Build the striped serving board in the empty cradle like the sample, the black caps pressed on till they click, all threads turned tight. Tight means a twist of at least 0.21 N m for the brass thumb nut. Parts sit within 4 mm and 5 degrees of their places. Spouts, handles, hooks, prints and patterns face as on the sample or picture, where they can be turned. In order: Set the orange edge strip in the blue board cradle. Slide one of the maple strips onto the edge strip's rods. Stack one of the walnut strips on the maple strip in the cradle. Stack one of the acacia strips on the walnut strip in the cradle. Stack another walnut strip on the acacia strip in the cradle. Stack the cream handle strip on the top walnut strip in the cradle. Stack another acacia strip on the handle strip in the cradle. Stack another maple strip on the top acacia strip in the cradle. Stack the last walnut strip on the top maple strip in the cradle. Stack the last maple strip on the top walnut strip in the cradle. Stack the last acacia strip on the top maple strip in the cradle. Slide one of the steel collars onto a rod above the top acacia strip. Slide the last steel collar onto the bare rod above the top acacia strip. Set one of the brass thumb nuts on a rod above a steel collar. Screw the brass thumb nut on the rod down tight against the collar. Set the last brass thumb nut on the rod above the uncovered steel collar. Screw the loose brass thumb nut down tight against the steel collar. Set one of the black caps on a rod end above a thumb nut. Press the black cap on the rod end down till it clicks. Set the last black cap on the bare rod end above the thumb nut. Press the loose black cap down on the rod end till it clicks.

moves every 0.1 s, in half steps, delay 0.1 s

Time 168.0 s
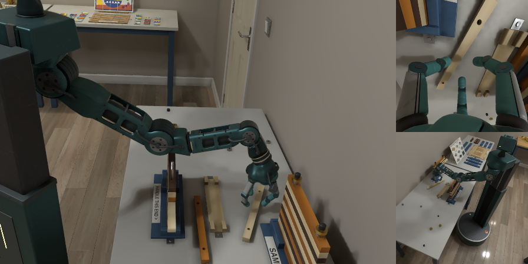C530 R555701492492600503405491531050t500466652i529517652m472516652e477650497

hold
R500512500
R500526500
R498536500
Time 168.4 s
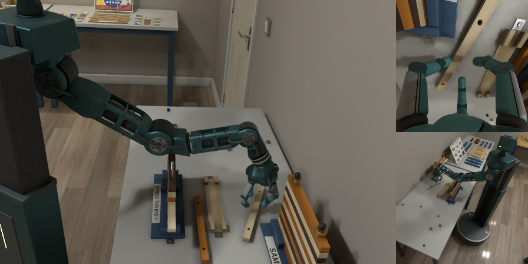C530 R555703492492600503405492531050t500466652i529517652m472516652e477650497

R500538500
R500534500
R500526500
R498522502
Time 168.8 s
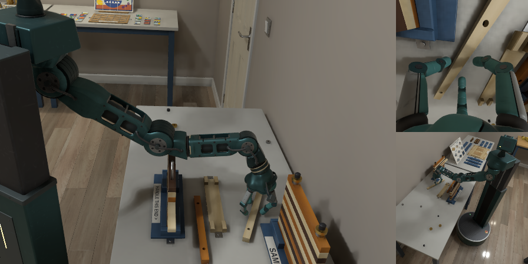C530 R555710492492600503405491531050t500466652i529517652m472516652e477650497

R500516502
R500508500
hold
hold
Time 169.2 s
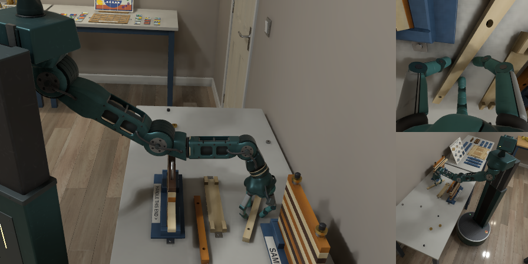C530 R555713492492600503405492531050t500466652i529517652m472516652e477650497

hold
Rt500505500i496498500m505497500
Rt500511500i491495500m510494500
Rt500512500i490494500m510494500
Rt500512500i490494500m510494500
Rt500499500i496498500m505497500
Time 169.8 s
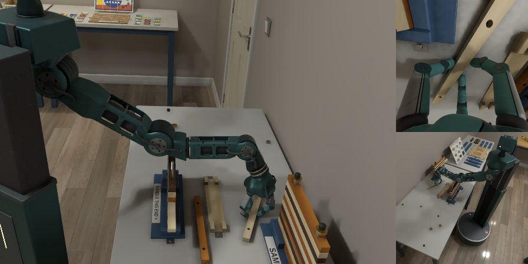C530 R555713492492600503405492531033t500475653i522513652m479512653e477650497

Ri495497500m506497499
Rt500504498i498499499m504498498
Rt500512496i492495496m508495495
Rt500518493i487492492m514492492
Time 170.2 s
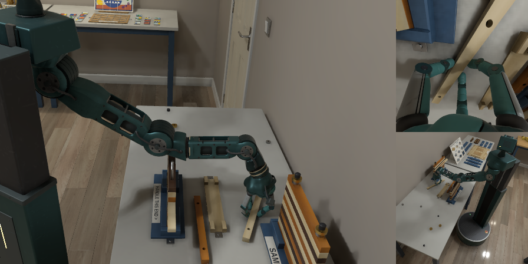C530 R555713492492600503405492531028t500474653i518510653m483510653e477651497

Rt500521492i482489490m519489490
R500490500i484490491m517489490
R500474500t500520492i487491493m514491492
R503454506i490493494m511492493
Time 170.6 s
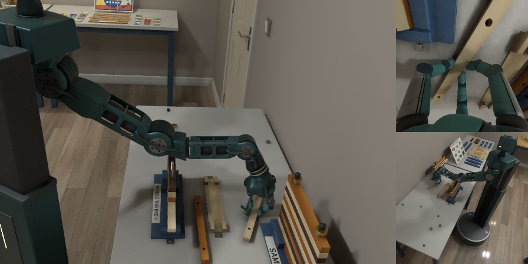C530 R555712492492600503405492531020t500474654i513507650m488507651e477651497

R506438516500502498500i491493495m510492494
R511428533497506494500i492492495m510491494
R517426553497510492500t500522490i492492495m509491494
R522430560497510492500i493491495m509490494
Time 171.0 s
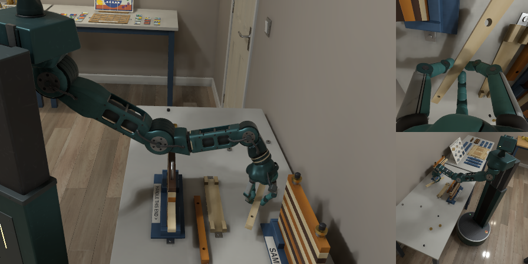C530 R556700496494600502406494533020t500474654i512507650m488507651e477649500

R525444552497506494500i493491495m508490494
R524460538498502496500i493490495m508489494
R519472524i494490495m508489494
R511484513500500498500i494489495m507489494
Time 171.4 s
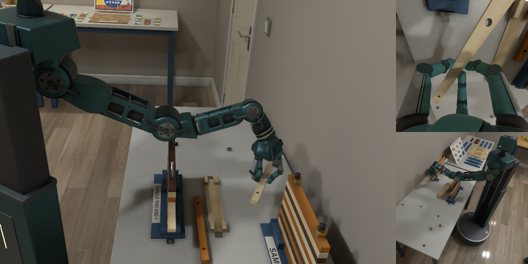C530 R562688507499600500407499538020t500474654i513507650m488507651e481641506

R505492506t500523490i494489495m507488494
Ri495489495m507488494
Ri495489496m506488495
Ri496489496m506488495
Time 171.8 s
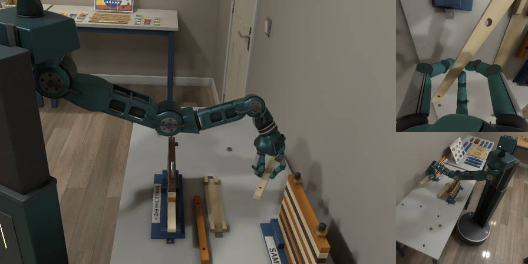C530 R563685508500600500407500538020t500474654i513507650m488507651e482639508

Ri496489496m505488495 B498500502
Ri496489496m505488495 B491500507
Rt500523489i497488496m505487495 B481500515
Ri497488496m504487495 B470499523
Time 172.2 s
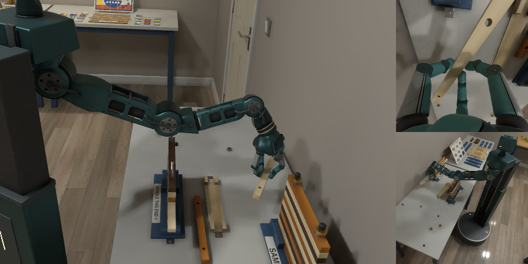C530 R561686510500600500406500535020t500474654i513507650m488507651e480639506

R496496496i497488496m504487495 B461499530
Ri497488496m504487495 B453499534
Rt500524489i497488496m504487495 B447498540
Ri497488496m504487495 B441498547
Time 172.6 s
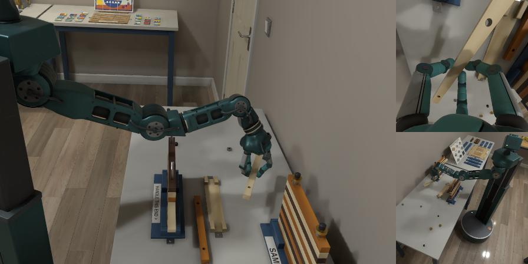C530 R551685509500600500404500527020t500474654i513507650m488507651e472639500

Ri497488496m504487495 B437497550
R498498498i497488496m504487495 B434497552
Ri497488496m504488495 B434497552
Ri497488496m504488495 B434497551
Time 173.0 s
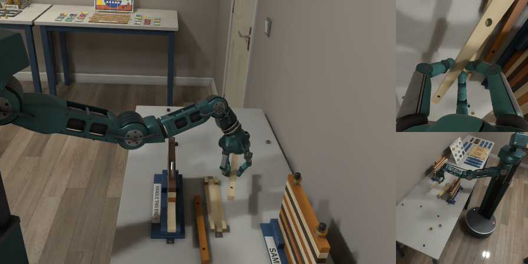C530 R533685507500600500401500511020t500474654i513507650m488507651e457639486

Ri498488496m504488495 B435497551
Ri498488496m504488495 B439497548
Ri498488497m504488496 B444497544
Ri497488497m504488496 B451498538
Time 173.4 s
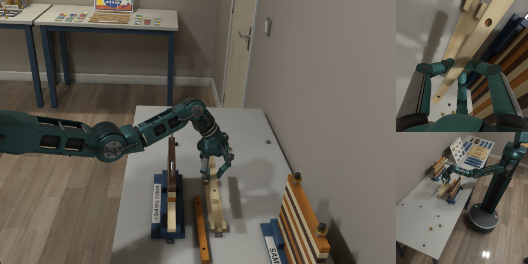C530 R516685502500600500400500496020t500474654i513507650m488507651e444639470

Ri497488497m504488496 B458498531
R502502502i497488496m504487495 B467499525
Ri497488496m504487495 B477499518
R502500502i497488496m504487496 B487499511
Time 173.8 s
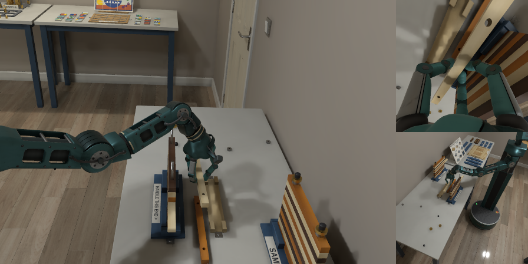C530 R506685497500600500401500486020t500475654i513507651m488507651e437639456

Ri497488496m504487496
R500502504i497488496m504487496
Ri497488496m504487495
Ri497488496m504487495
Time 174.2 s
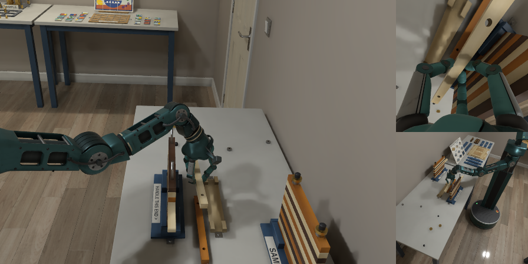C530 R506686497500600500401500486020t500475654i513507651m488507651e437639455

Ri497488496m504487495
Ri497488496m504487495
Ri497488496m504487495
Ri497488496m504487495
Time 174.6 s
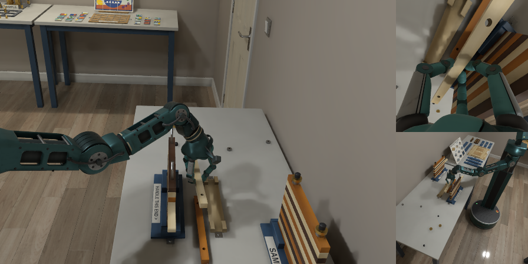C530 R506685497500600500401500485020t500475654i513507651m488507651e436639455

Ri497488496m504487495
Ri497488496m504487495
R500494498i497488496m504487495 B500500500
R498480500500502500500i497488496m504487495
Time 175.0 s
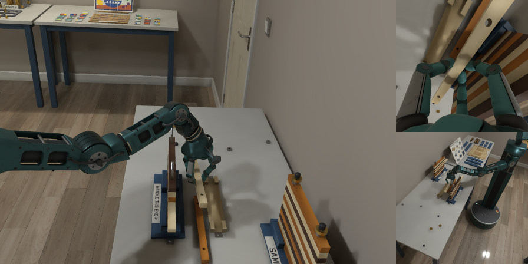C530 R506685497500600500401500485020t500475654i513507651m488507651e436639455

R494462501500504500500i497488496m504487495
R488440501500506498500i497488496m504487495
R480420502500506498500i497488496m504487495
R470400501500506498500i497488496m504487495
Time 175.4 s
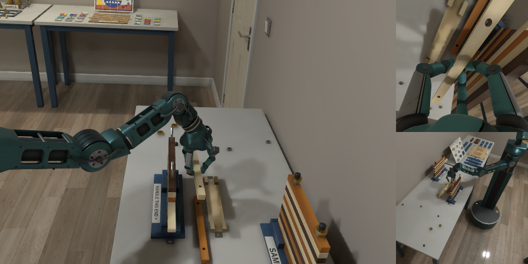C530 R504675497501600500401501489020t500475654i513507651m488507651e436638456

R462392500500506496500i497488496m504487495
R454394499500506496500i497488496m504487495
R448404499500504498500i497488496m504487495
R443422498500502498500i497488496m504487495
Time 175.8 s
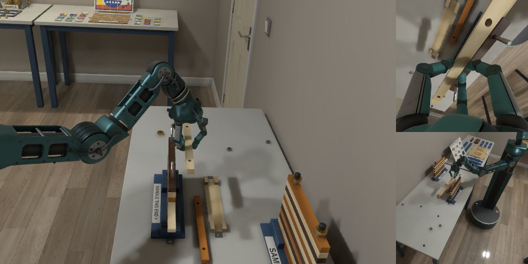C530 R495653497504600501400504493020t500475654i513507651m488507651e435634460

R443444498i497488496m504487495
R448466499i497488496m504488495
R458486498i497488496m504488495
R472512499500500500500i497488496m504488496
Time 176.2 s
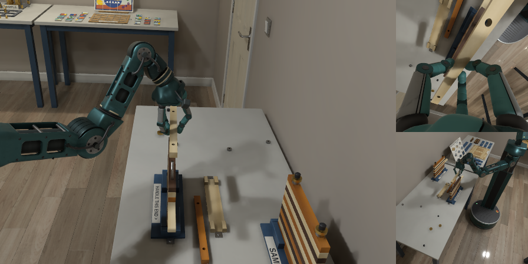C530 R483642497505600501400505494020t500475654i513507651m488507651e431634465

R484528500i497488496m504488496
R494530499i497488496m504488496
R498524500i497488496m504487495
Ri497488496m504487495
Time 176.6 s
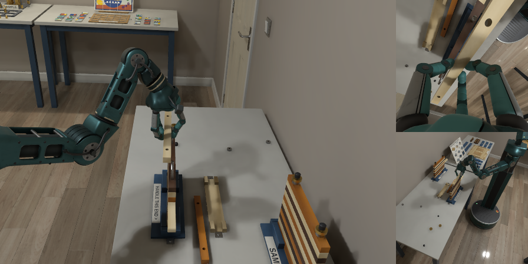C530 R480647497505600501400505494020t500475654i513507651m488507651e429639464

Ri497488496m504487495
Ri497488496m504488496
Ri497488496m504488496
R502500500i497488496m504488496
R506502499i497488496m504487495
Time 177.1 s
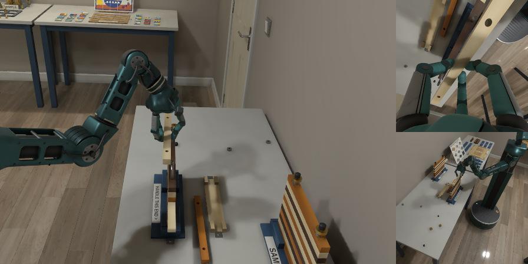C530 R480648497505600501400505494020t500475654i513507651m488507651e428640464

R508504501498500500500i497488496m504487495
R510504503i497488496m504487495
R510504503500498500500i497488496m504488496
R510504501i497488496m504488496
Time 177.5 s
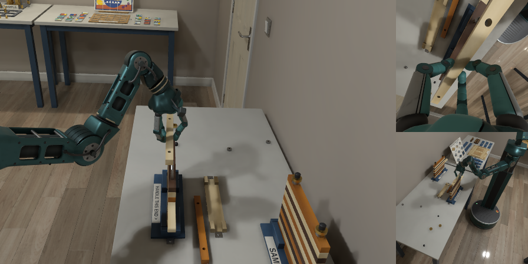C530 R482649498505600500400505493020t500475654i513507651m488507651e429639464

R508504501i497488496m504488496
R508502503i497488496m504487495
R506506501i497488496m504487495
R502508500i497488496m504487495
